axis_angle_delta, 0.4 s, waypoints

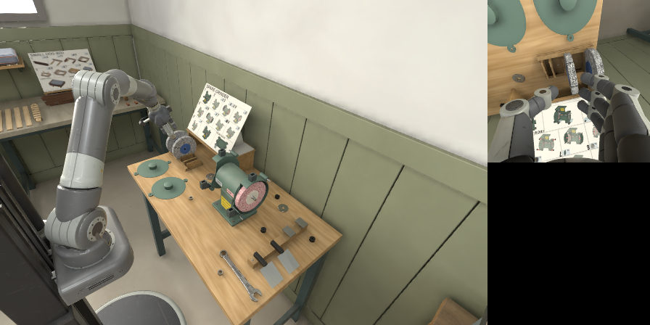R 556 490 224, 40 12 -91, 15 97 20, 38, tips 0 -32 176, 30 29 178, 0 30 178, -30 29 178. Base. Camera 125 -645 882, 52 62 -58, 79 -61 5

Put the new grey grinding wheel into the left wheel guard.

position: 1.1 10.6 -4.6; rotation: -0.65 -0.63 0.42 18.2; gripper: 3.8; thumb: 0.0 0.0 0.0; index: 0.0 0.0 0.0; middle: 0.0 0.0 0.0; ring: 0.0 0.0 0.0
base: 0.0 0.0 0.0
